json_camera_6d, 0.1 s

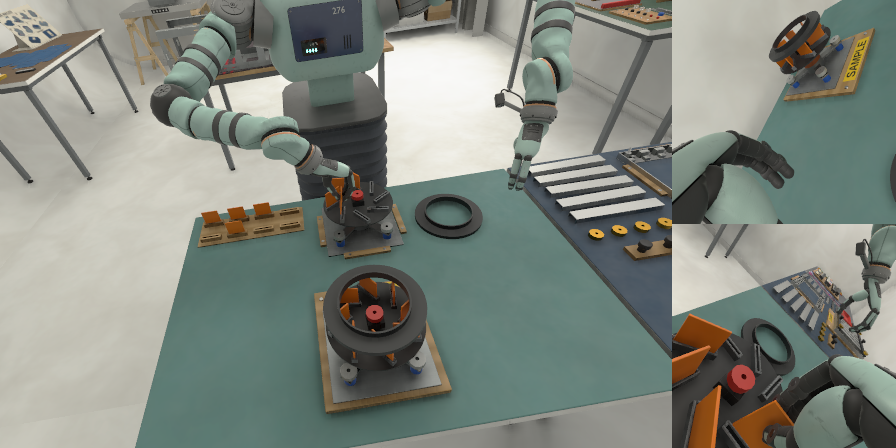R 12 -66 815, 15 72 68, 99 -16 -4, 0, tips 12 33 104, 20 45 105, 5 43 106. L 385 -100 750, 10 73 67, 38 -66 65, 46, tips 13 -10 104, 20 -68 105, 6 -69 105. Base. Camera 644, -10 -73 -67
{"right": {"position": [0.012, -0.066, 0.815], "rotation": [-0.079, -0.676, 0.733, 0.985, -0.164, -0.045], "gripper": 0.000, "thumb": [0.012, 0.033, 0.104], "index": [0.020, 0.045, 0.105], "middle": [0.005, 0.043, 0.106]}, "left": {"position": [0.385, -0.100, 0.750], "rotation": [-0.920, -0.186, 0.344, 0.377, -0.655, 0.654], "gripper": 0.046, "thumb": [0.013, -0.010, 0.104], "index": [0.020, -0.068, 0.105], "middle": [0.006, -0.069, 0.105]}, "base": [0.000, 0.000, 0.000]}

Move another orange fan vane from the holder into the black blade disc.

{"right": {"position": [0.013, -0.063, 0.818], "rotation": [-0.061, -0.673, 0.737, 0.989, -0.139, -0.045], "gripper": 0.000, "thumb": [0.013, 0.045, 0.099], "index": [0.019, 0.039, 0.103], "middle": [0.004, 0.036, 0.102]}, "left": {"position": [0.385, -0.100, 0.750], "rotation": [-0.920, -0.185, 0.345, 0.377, -0.656, 0.654], "gripper": 0.046, "thumb": [0.014, -0.010, 0.104], "index": [0.020, -0.069, 0.105], "middle": [0.005, -0.069, 0.105]}, "base": [0.000, 0.000, 0.000]}
